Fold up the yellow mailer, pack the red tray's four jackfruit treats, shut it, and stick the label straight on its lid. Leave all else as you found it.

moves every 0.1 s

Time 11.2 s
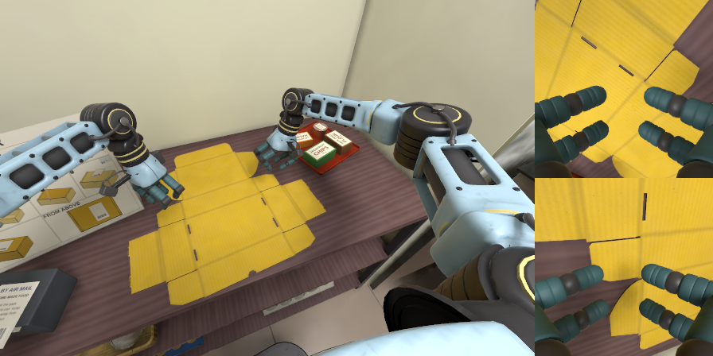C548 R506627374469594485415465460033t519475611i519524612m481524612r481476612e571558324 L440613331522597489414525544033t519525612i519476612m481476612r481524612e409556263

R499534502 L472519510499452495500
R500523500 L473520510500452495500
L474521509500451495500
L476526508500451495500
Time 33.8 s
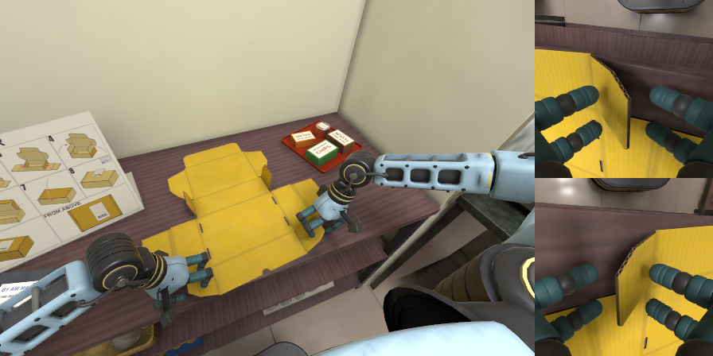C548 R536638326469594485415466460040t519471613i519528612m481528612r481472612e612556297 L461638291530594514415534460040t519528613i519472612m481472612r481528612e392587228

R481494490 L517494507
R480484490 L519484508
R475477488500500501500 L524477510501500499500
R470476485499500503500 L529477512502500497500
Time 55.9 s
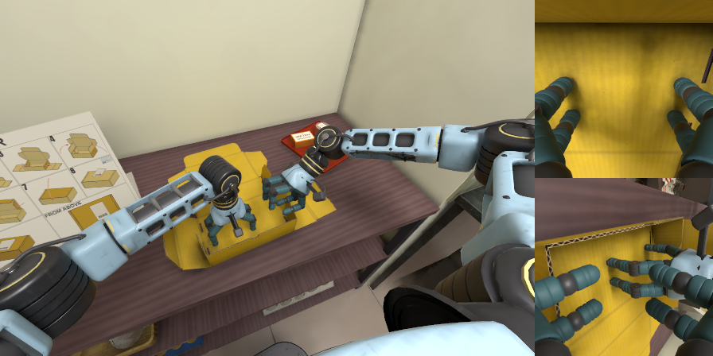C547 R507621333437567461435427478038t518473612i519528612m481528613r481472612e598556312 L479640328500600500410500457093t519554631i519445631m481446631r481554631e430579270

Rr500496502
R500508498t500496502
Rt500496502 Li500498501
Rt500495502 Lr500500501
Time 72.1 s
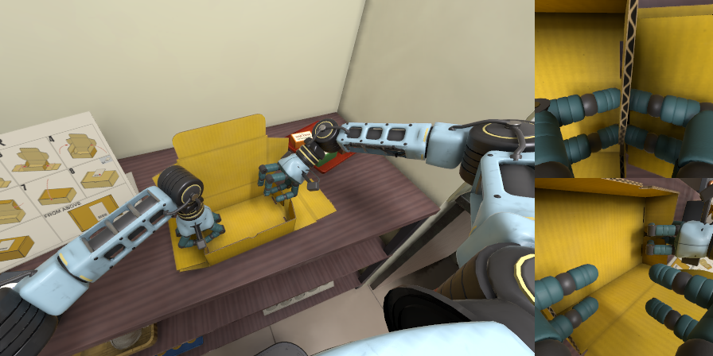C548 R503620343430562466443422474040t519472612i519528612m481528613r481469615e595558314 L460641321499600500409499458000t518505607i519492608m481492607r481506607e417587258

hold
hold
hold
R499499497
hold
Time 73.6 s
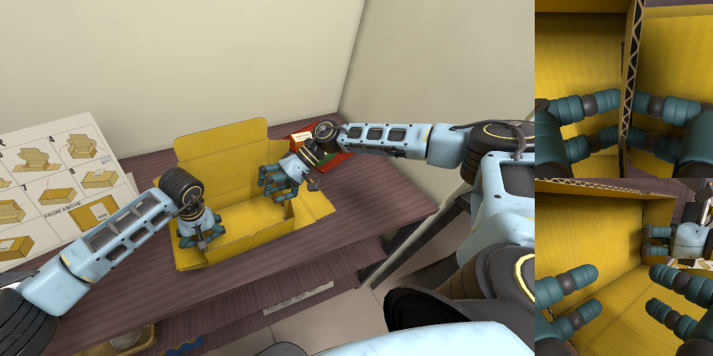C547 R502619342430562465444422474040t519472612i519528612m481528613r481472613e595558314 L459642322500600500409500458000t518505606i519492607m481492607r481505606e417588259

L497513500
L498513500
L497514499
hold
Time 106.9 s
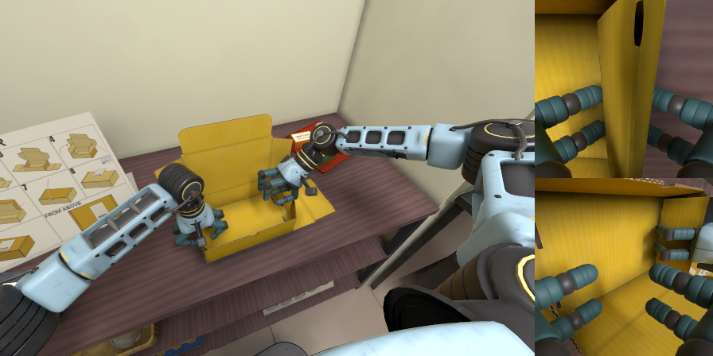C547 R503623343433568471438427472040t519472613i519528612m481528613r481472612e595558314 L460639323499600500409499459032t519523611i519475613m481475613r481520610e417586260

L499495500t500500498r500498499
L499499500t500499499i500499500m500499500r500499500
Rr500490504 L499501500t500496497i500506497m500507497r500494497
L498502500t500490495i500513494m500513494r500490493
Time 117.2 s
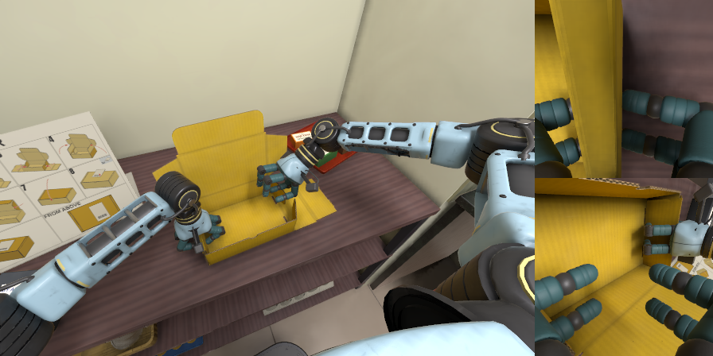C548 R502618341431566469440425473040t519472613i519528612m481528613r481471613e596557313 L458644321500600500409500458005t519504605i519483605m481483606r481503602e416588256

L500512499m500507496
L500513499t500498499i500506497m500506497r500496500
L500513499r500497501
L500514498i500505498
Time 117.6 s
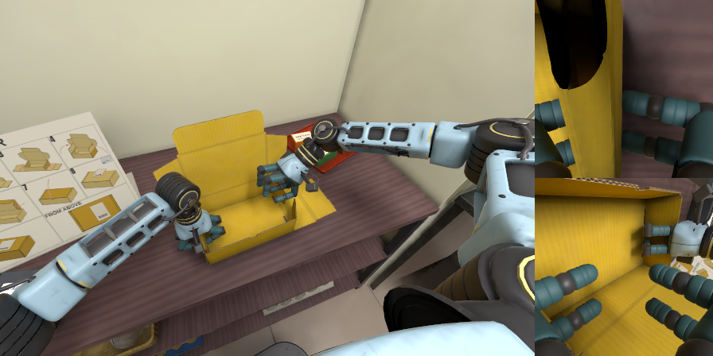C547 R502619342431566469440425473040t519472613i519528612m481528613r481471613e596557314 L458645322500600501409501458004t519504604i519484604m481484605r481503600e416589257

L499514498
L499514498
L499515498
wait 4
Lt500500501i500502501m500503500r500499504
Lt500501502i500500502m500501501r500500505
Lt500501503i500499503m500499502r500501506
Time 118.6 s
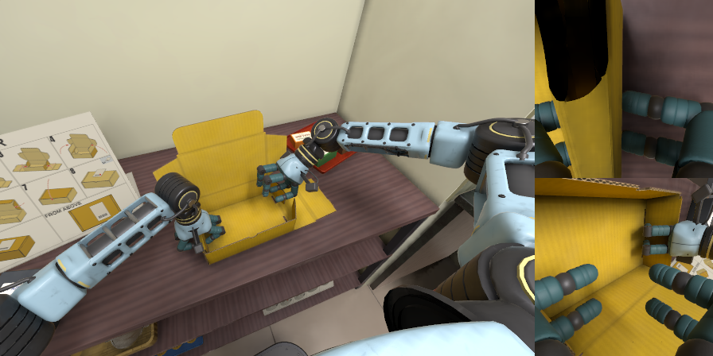C547 R502619342431566469440425473040t519472613i519528612m481528613r481471613e596557314 L458645322501600501409501458005t518504604i519483604m481483604r481503600e415589257

Lt500502503i500498503m500499502r500502506
L500515498m500498503
Lr500502503
Lt500499501m500500501r500500502
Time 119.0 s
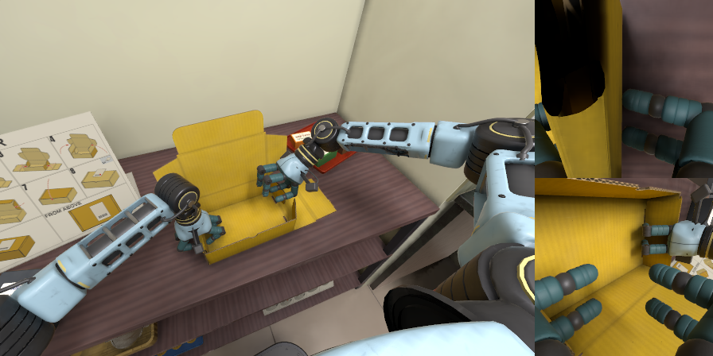C547 R502618342431566469440425473040t519472613i519528612m481528613r481471613e596557314 L458646322501600501409502459008t518506607i519481606m481481607r481506606e416589257

Li500500501m500500501
L500515498
Lr500499501
Lm500501500
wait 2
L498496499t500497499i500504499m500504499r500496498
L497493498t500494496i500509495m500509495r500492494
L497493498t500493495i500512493m500512493r500490492
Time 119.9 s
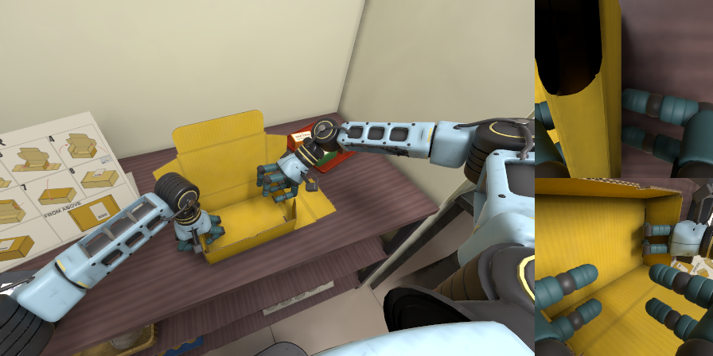C548 R502619342431566469440425473040t519472613i519528612m481528613r481471613e596557313 L458645321501600500409501459005t519504607i519482607m481482607r481504606e416588256

hold
Lr500492493
hold
hold
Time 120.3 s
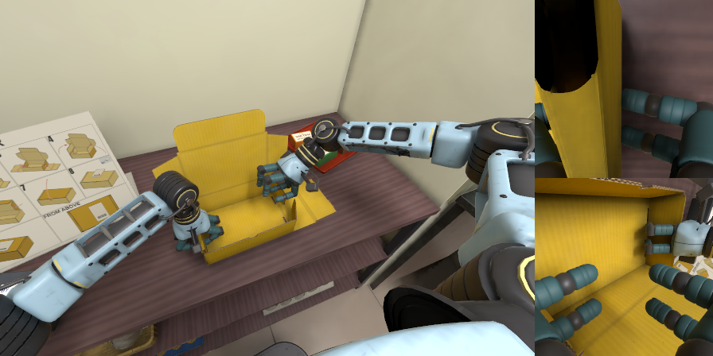C548 R502618341431566469440425473040t519472613i519528612m481528613r481471613e596557313 L457644320500600500409500459004t519503607i519483607m481483607r481503606e415588256

hold
hold
hold
L500501498t500495496i500508494m500509494r500493494
L500504498t500496497i500508495m500508495r500494495
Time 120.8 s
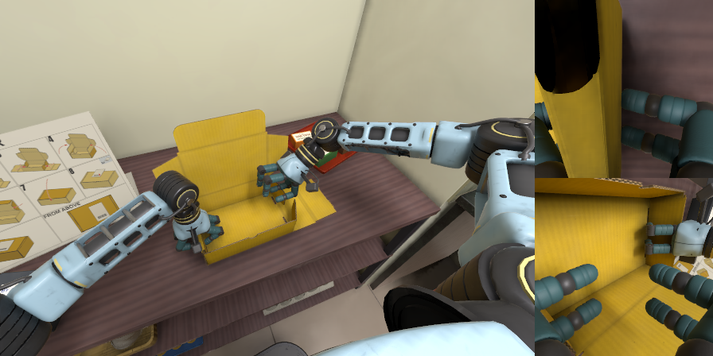C548 R502618341431566469440425473040t519472613i519528612m481528613r481471613e596557313 L457644320500600500409500459004t519503607i519483607m481483607r481503606e415588256

L500507499i500507496m500507495r500494496
L500508499r500495496
L500509499t500497497i500506496m500507496
L500509499
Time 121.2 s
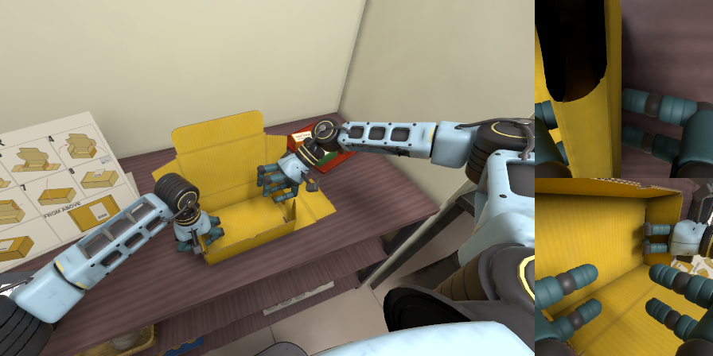C548 R502618341431566469440425473040t519472613i519528612m481528613r481471613e596557313 L457645320501600500409501459004t519503607i519483607m481483607r481503606e415589256

L500512499m500506496
L500513499t500497498r500495497
L500514498
Lm500506497
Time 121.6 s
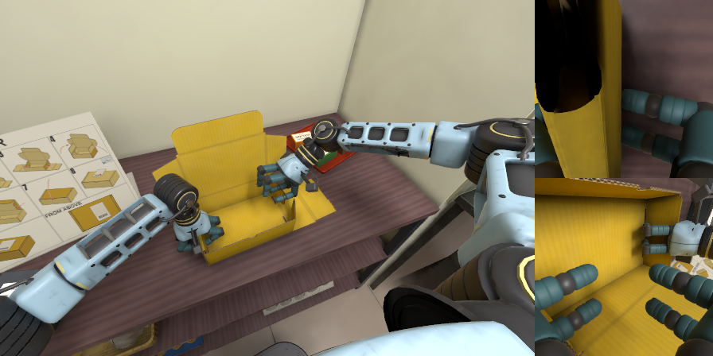C547 R502619342431566469440425473040t519472613i519528612m481528613r481471613e596557314 L457646321502600501409502459004t519503606i519483606m481483607r481503606e415589257

L500515498
hold
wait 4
L501496500499500502500t500495497i500509495m500509495r500493495
L501493500t500495496m500510494r500492494
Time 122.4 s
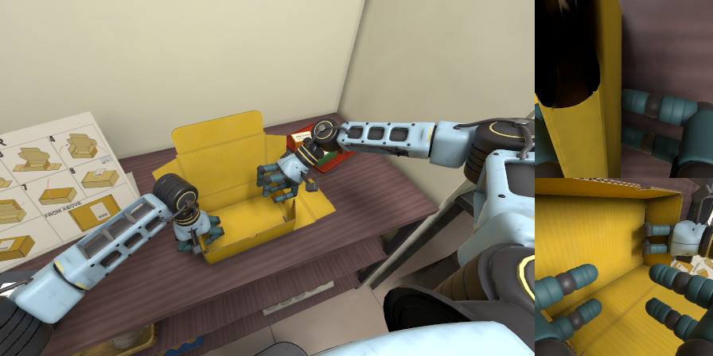C547 R502619342431566469440425473040t519472613i519528612m481528613r481471613e596557314 L457645321502600500409502458004t519503607i519483606m481483607r481503606e415589256

L502493500499500502500i500510494
Lr500492493
L501495497
hold
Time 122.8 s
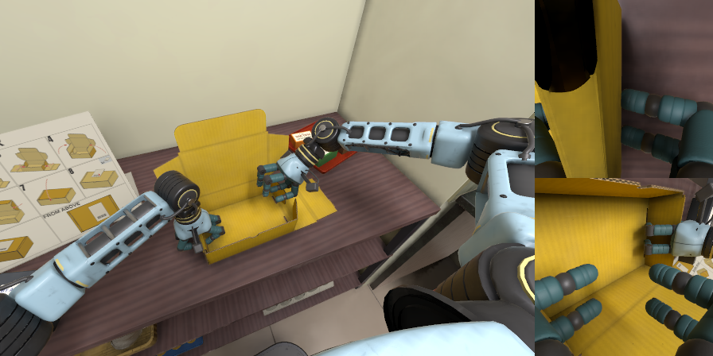C548 R502618341431566469440425473040t519472613i519528612m481528613r481471613e596557313 L458644320500600500409500458004t519503607i519483607m481483607r481503606e415588256

hold
hold
hold
hold
L500501498t500495496i500509494m500509494r500493494
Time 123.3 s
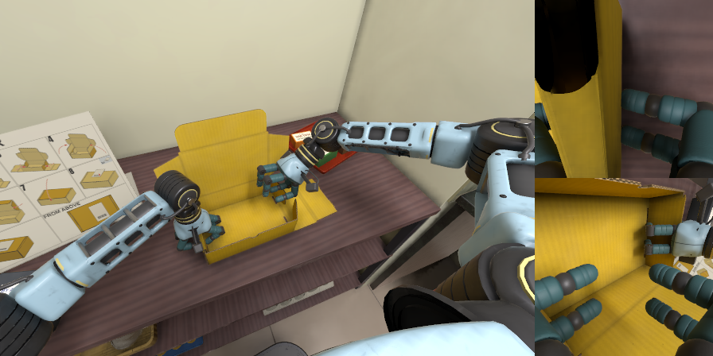C548 R502618341431566469440425473040t519472613i519528612m481528613r481471613e596557313 L458644320500600500409500458004t519503607i519483607m481483607r481503606e416588256

L500504498t500496497i500508495m500508495
L500507499i500507495m500507495r500494495
L499509499i500507496m500507496
L500509499r500495496
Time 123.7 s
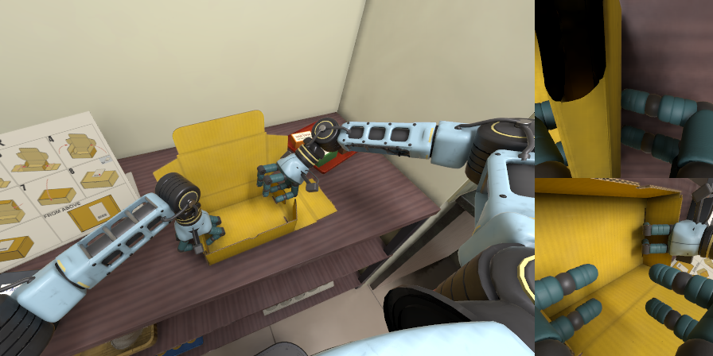C548 R502618341431566469440425473040t519472613i519528612m481528613r481471613e596557313 L458645320501600500409501458004t519503607i519483607m481483607r481503606e416589256

L500510499t500497497i500506496m500507496
L500511499
L500513498t500497498m500506496
L500514498
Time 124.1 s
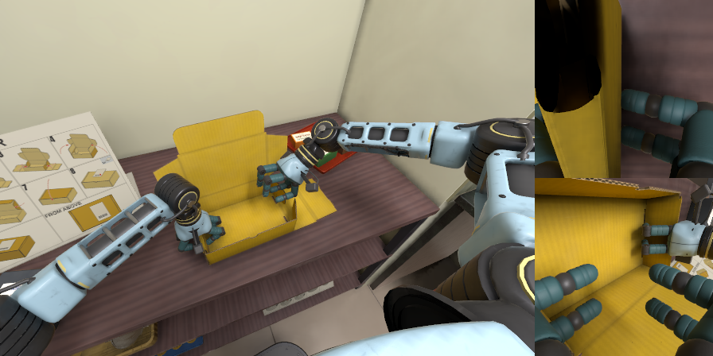C547 R502619342431566469440425473040t519472613i519528612m481528613r481471613e596557314 L458646321502600501409502458004t519503606i519483606m481483607r481503606e416589257

hold
L500514498
L500515498
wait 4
L499499499t500498499i500504498m500504498r500497498
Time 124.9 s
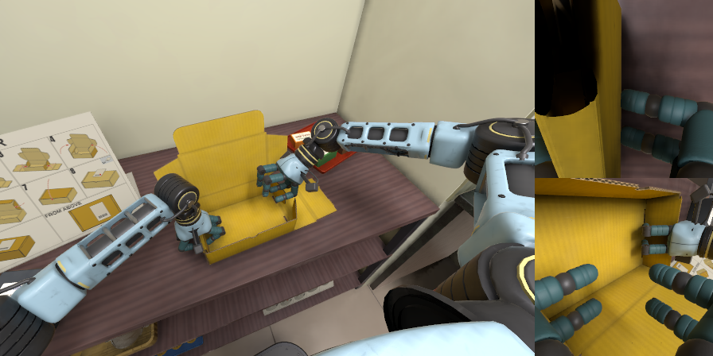C547 R502619342431566469440425473040t519472613i519528612m481528613r481471613e596557314 L458646322502600501409502459004t519503606i519483606m481483606r481503605e416589257

L498497498t500499500i500501500m500502500r500499500
L499496501498501504500t500501500i500499500m500499500r500501500
L500495503498501504500t500503500i500497500m500497500r500503500
L502493503t500505499i500497499m500496499r500505499
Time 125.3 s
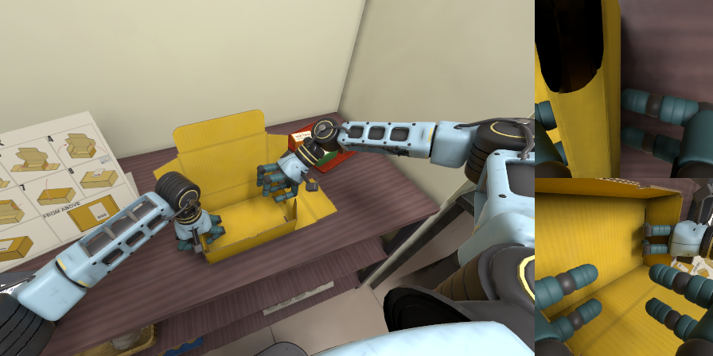C548 R502618341431566469440425473040t519472613i519528612m481528613r481471613e596557313 L458645321500600499409500459008t519505607i519481607m481480607r481504606e416588257

L504492502
L504494501i500499500
Lt500501500r500501500
L501498499
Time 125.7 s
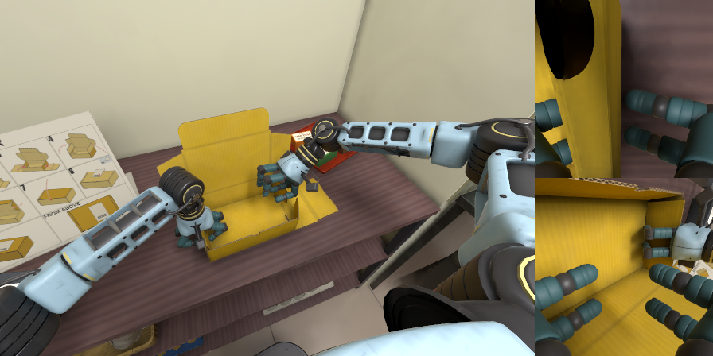C548 R502618341431566469440425473040t519472613i519528612m481528613r481471613e596557313 L459643322498600499409498459015t519509606i519478607m481477607r481508605e418587258

Lt500498503i500498502m500504502r500498504
Lm500499502
Lt500497502r500498503
Lt500501500i500501500m500500501r500501500
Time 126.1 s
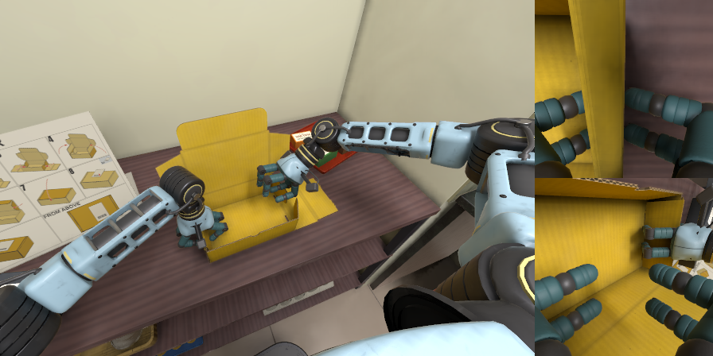C548 R502619341431566469440425473040t519472613i519528612m481528613r481471613e596557313 L459643322498600498409498459015t519507609i519476609m481476609r481507609e418587258

Lt500498497i500507497m500508496r500496496
Lt500495495i500513493m500514492r500491492
Lt500492494i500515491m500516490r500488490
Li500511493m500512493r500490492
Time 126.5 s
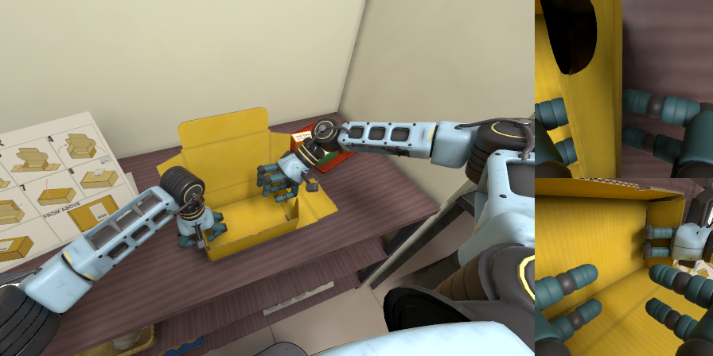C548 R502619341431566469440425473040t519472613i519528612m481528613r481471613e596557313 L459643322498600498409497459007t519505606i519482607m481482607r481504606e418587258

Lt500495497i500509495r500491494
Lt500495498m500510495
hold
Lm500510494
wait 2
L499502498t500498498i500505497m500505497r500496497
L498504498t500501500i500500499m500500501r500501500
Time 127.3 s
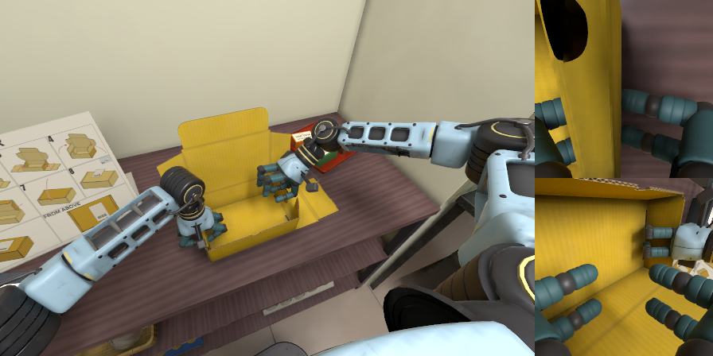C548 R502619341431566469440425473040t519472613i519528612m481528613r481471613e596557313 L459643322498600498409498459004t519503607i519483607m481483608r481503606e418587258

L498504498t500502500i500498500m500498500r500502500
Lt500504500i500496500m500496500r500504500
Lt500515500i500492503m500492502r500515500
Lt500522502i500483511m500482510r500524502
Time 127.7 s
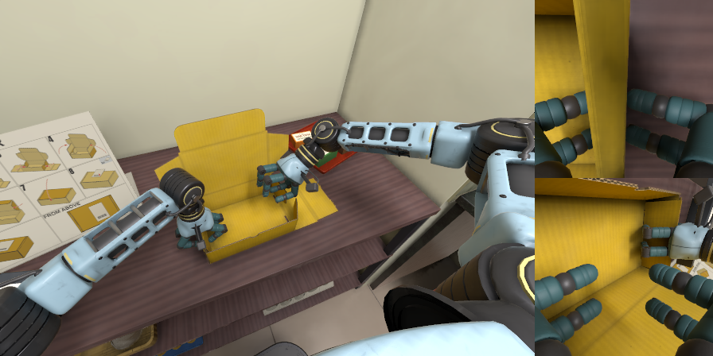C548 R502619341431566469440425473040t519472613i519528612m481528613r481471613e596557313 L459644322498600498409498459019t519512607i519477609m481477609r481511607e418587258

Lt500518503i500480512m500481511r500519503
Lt500509502i500486509m500482509r500511502
L502500499i500488506m500484507
L505499501t500501501i500490504r500501501
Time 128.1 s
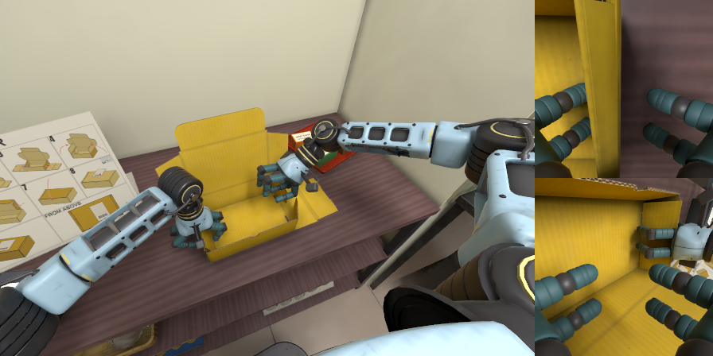C548 R502619342431566469440425473040t519472613i519528612m481528613r481471613e596557313 L459643322499600499409499459044t519525609i519465618m481464618r481525609e417587259

L507497502i500491503m500488503
L507496502
L505497501m500493501
Li500500499m500495500
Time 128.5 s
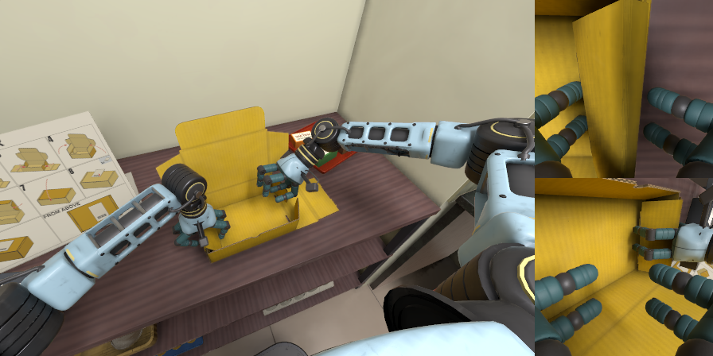C548 R502619341431566469440425473040t519472613i519528612m481528613r481471613e596557312 L460642322498600498409498459051t519526610i519459621m481459621r481526610e419587259

Li500504498m500498499
Li500505498m500504497
Li500505498m500511493
Li500504498m500513491
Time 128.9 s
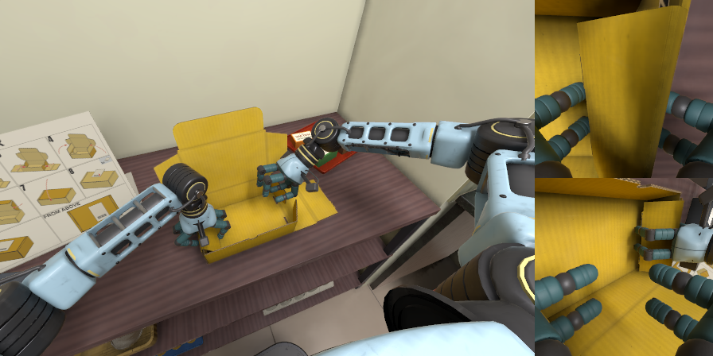C548 R502619341431566469440425473040t519472613i519528612m481528613r481471613e596557313 L461642322498600498409497459046t519526610i519464619m481465618r481526610e419586259

Lm500511491
Li500505496m500509492
L501498499t500515513i500490512m500491512r500517516
L502496500501501499500t500530522i500483513m500481519r500525522
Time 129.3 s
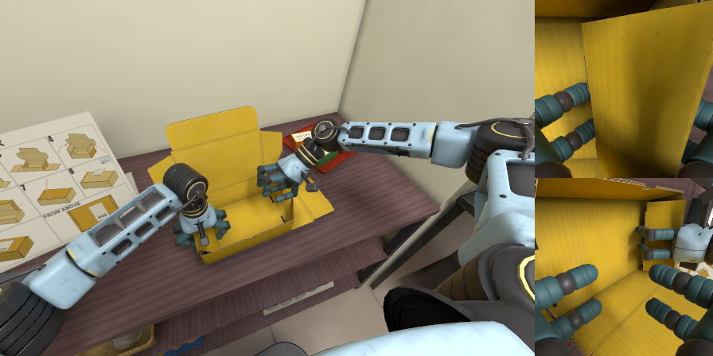C548 R502619341431566469440425473040t519472613i519528612m481528613r481472613e596557313 L461641322498600498409497459047t519529613i519466618m481470614r481528613e419586260

L503494501501501498500t500523520i500485513m500479520r500524521
L503496502501501498500t500510508i500486506m500486509r500514509
L504498502501501498500t500499501i500492503m500489503r500504502
L505498503t500498499i500498501m500490499
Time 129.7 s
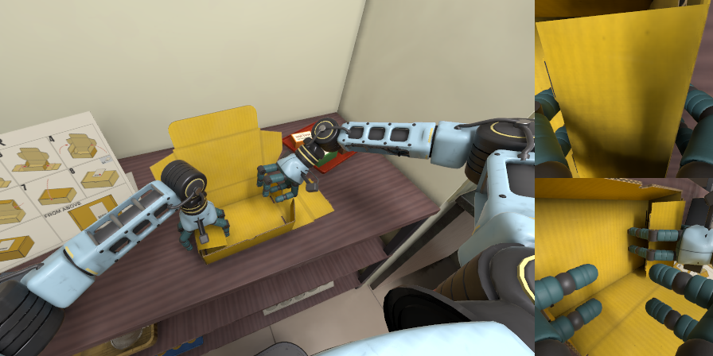C548 R502619342431566469440425473040t519472613i519528612m481528613r481472613e596557313 L462639324501600500408500460085t519550632i519449631m481452632r481551632e419586260

L505496502501501498500m500492499r500499499
L504494501m500496499
L504493501502500498500m500501500
L504493501501500498500m500503500
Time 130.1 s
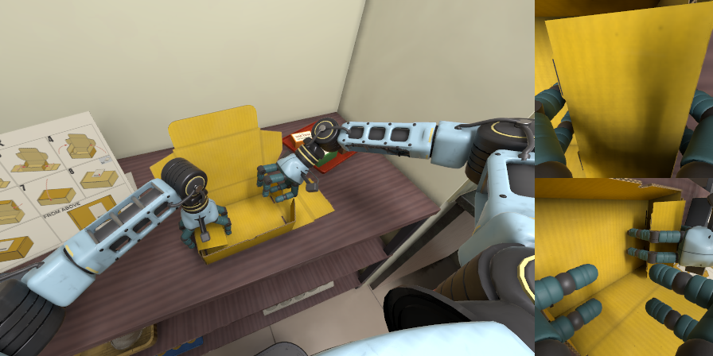C548 R502619341431566469440425473040t519472613i519528612m481528613r481472613e596557313 L463638324502600501408503461084t519550631i519450631m481448632r481550631e419586260

L504494502501501498500
L504494502501501498500
L504494502501501498500
L504494501501501497500
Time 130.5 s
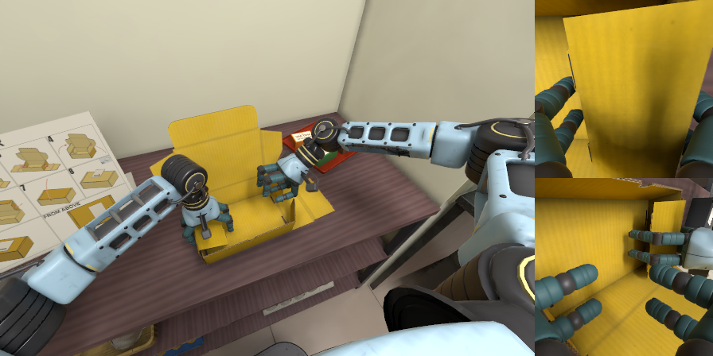C548 R502619341431566469440425473040t519472613i519528612m481528613r481472613e596557313 L465636325504600502408505462084t519550631i519450631m481450632r481550631e420585261

L503491501502501495500
L501487500504500492500
L499482499506500488500
L498479498507500484500
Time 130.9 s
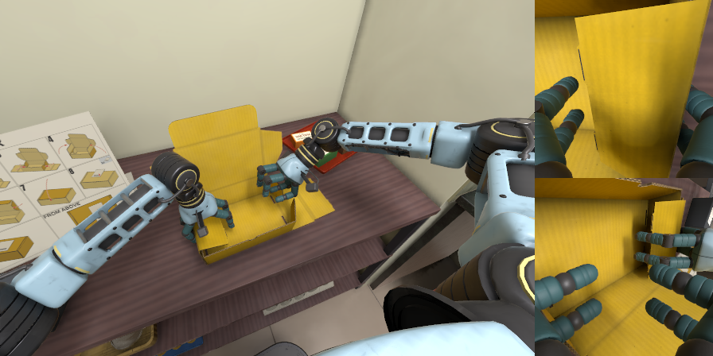C548 R502619341431566469440425473040t519472613i519528612m481528613r481472613e596557313 L466632326514599506408515462084t519550631i519450631m481450632r481551631e417585259

L496478497507500482500r500499500
L495478497507500481500
L495479497507500482500
L495480497507500483500
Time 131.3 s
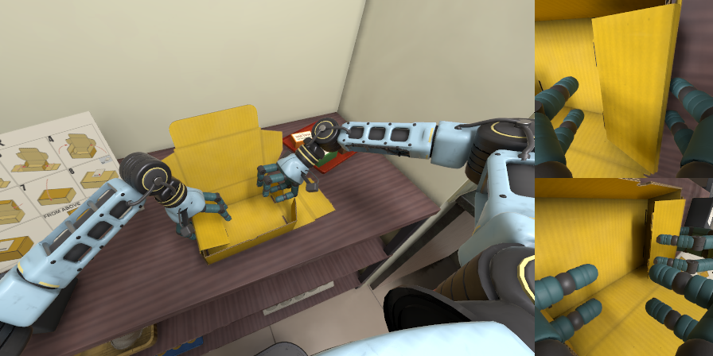C548 R502619341431566469440425473040t519472613i519528612m481528613r481472613e596557313 L465626326531594513413533464084t519550631i519450631m481450632r481550631e411588253

L496484498506500487500
L497490498
L499496498502500496500
hold
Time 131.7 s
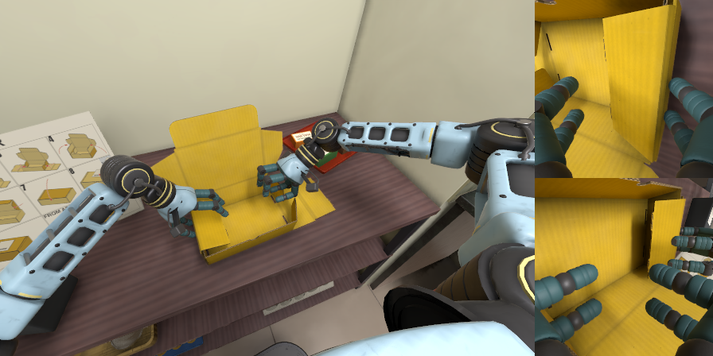C548 R502619341431566469440425473040t519472613i519528612m481528613r481472613e596557313 L464622325541589518417545466084t519550631i519450631m481450632r481550631e408589249

L500499499500500499500
hold
Lr500498500
L499500498t500494500i500505500m500504500r500499501
R499500500 L498501497500498500500t500489490i500511490m500511491
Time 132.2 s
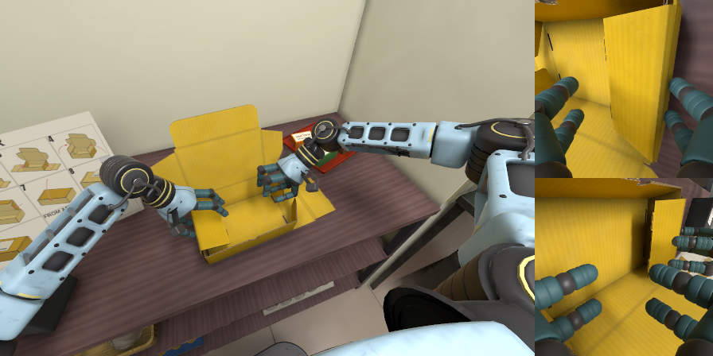C548 R502619341431566469440425473040t519472613i519528612m481528613r481472613e596557313 L464622325542589518418545466083t519549631i519450631m481450632r481550631e408589249

R498501502 L497503495500496499500t500488488i500511490
R497502505 L496504495t500497496i500517483m500515484r500501499
R496504506 L496504495t500497503i500512497m500513496r500492501
R496506505 L495504496501499499500t500486498i500520497m500521497r500471498
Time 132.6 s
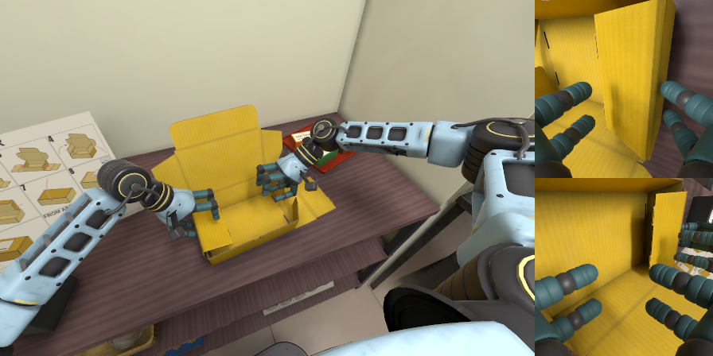C548 R502619343431566469440425473040t519472613i519528612m481528613r481472613e595557314 L464623325542589519419546464059t519540623i519465620m481464621r481550631e407590247

R497507502 L495504497t500475490i500526494m500528493r500454491
R499508500 L496504497501500498500t500499492i500499494m500499494r500498493
R500508499 L497504497t500514503i500491495m500490495r500514499
L498505498t500512502i500488496m500487496r500515495
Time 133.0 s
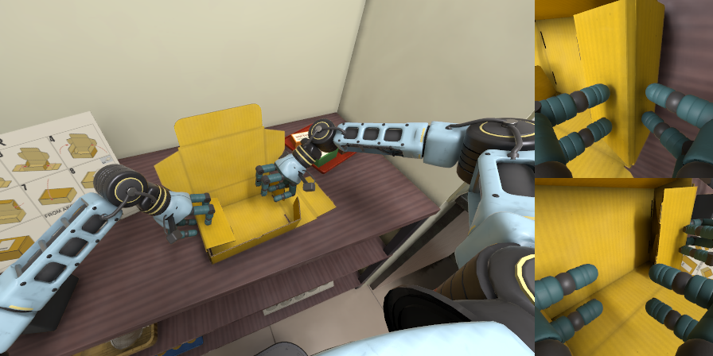C547 R501621344432566469439425473040t519472613i519528612m481528613r481473612e594558315 L462624324543588520420548464038t519531619i519477616m481477616r481532628e406591246

L496506499500500499500t500498494r500499485
L495505499501500499500r500493485
Rr500498501 L495505498501500498500t500494493r500491487
L496504498t500498497m500500499
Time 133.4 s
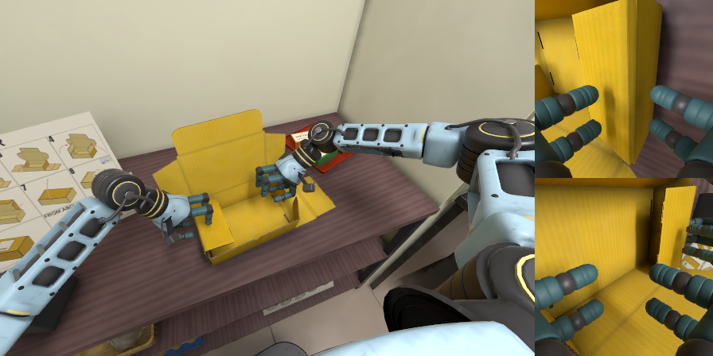C548 R501622344432567470439426473040t519472613i519528612m481528613r481473612e594558315 L461626324544587521420549464041t519529614i519472613m481471613r481531615e405592244

Rr500497502 L496504498
Lr500499499
Rr500497502 L498502499
Rr500497502
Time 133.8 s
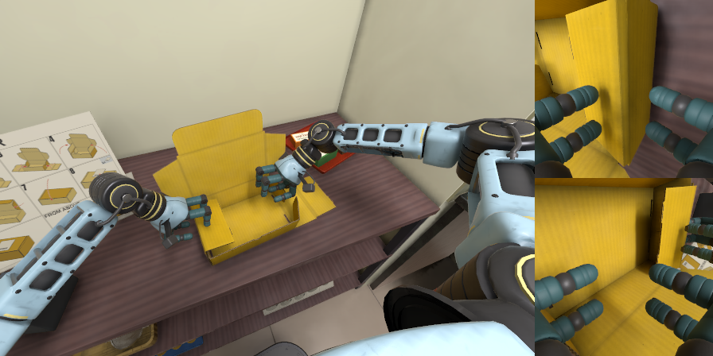C548 R501622344432567470439426473040t519472613i519528612m481528613r481473612e594558315 L460627323545587521421550464040t518528613i519472613m481472613r481528612e404592243

Rr500496502
hold
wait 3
L500500501
hold
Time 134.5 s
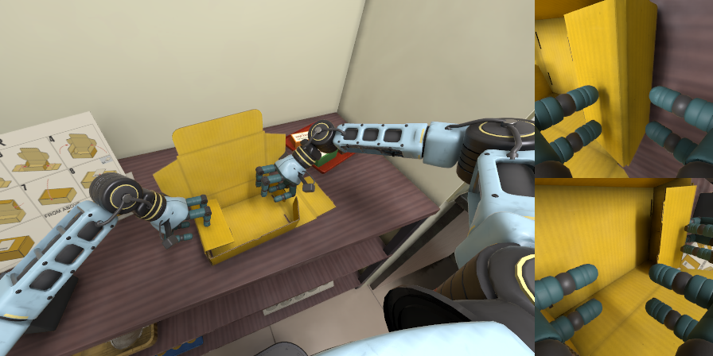C548 R501622344432567470439426473040t519472613i519528612m481528613r481472612e594558315 L460627324545587521421549464040t518528613i519472613m481472613r481528612e404592243

hold
L499500500
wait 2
L505503500499499503500
L510508500497497507500
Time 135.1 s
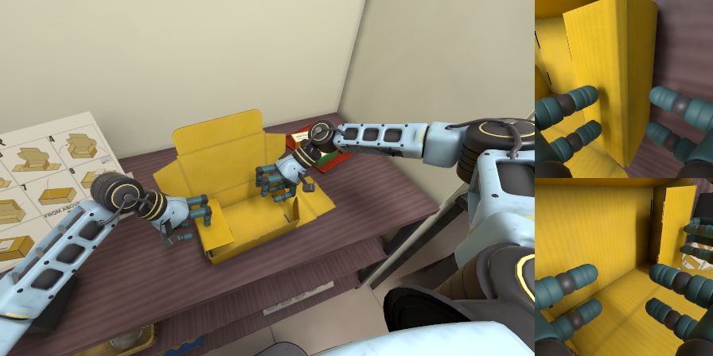C548 R501622344432567470439426473040t519472613i519528612m481528613r481472612e594558315 L460628324544588521420548464040t518528612i519472613m481472613r481528612e405592244

L513515500495497510500
R499503499 L512521500495497511500
L507523501496498509500
L503523500496499508500t500497497r500497497
